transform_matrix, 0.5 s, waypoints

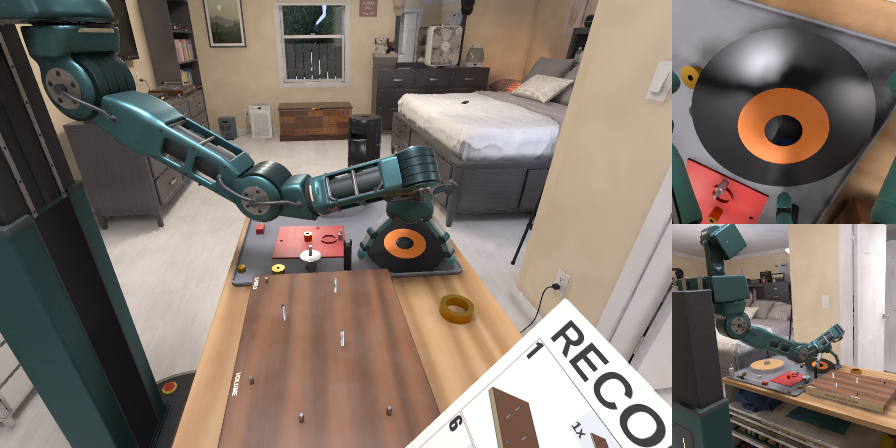R 645 -33 30, 7 24 -97, -23 -94 -25, 148, tips 0 -103 141, 88 51 141, -88 51 141. Base. Camera 445 -671 423, 7 88 -47, 100 -8 -1
matrix: 0.970 -0.233 0.068 0.645 -0.243 -0.940 0.242 -0.033 0.007 -0.251 -0.968 0.030; gripper: 0.148; thumb: 0.000 -0.103 0.141; index: 0.088 0.051 0.141; middle: -0.088 0.051 0.141
base: 0.000 0.000 0.000

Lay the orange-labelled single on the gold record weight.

matrix: 0.970 -0.236 0.060 0.645 -0.243 -0.941 0.237 -0.031 0.001 -0.244 -0.970 0.025; thumb: 0.000 -0.096 0.146; index: 0.084 0.049 0.145; middle: -0.084 0.049 0.145
